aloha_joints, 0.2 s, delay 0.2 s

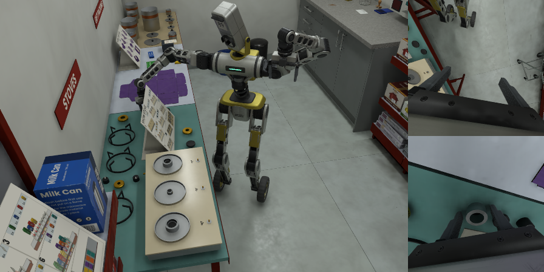R joints 103 115 -127 81 101 -65 -97, 175 -618 19, 9 16 -98, -86 51 0, 62. L joints 163 54 -124 94 -49 115 -143, 330 310 490, 0 0 -100, 0 100 0, 110. Torso joints 434. Base. Camera 1817 543 1285, -72 -33 -61, -37 93 -6
[2.839, 0.938, -2.170, 1.646, -0.850, 2.008, -2.492, 1.00, 1.797, 2.001, -2.223, 1.410, 1.755, -1.130, -1.685, 0.56, 0.434, 0.000, 0.000, 0.000]

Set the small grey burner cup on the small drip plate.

[2.838, 0.938, -2.170, 1.646, -0.850, 2.008, -2.492, 1.00, 1.796, 2.002, -2.221, 1.412, 1.754, -1.130, -1.684, 0.30, 0.434, 0.000, 0.000, 0.000]
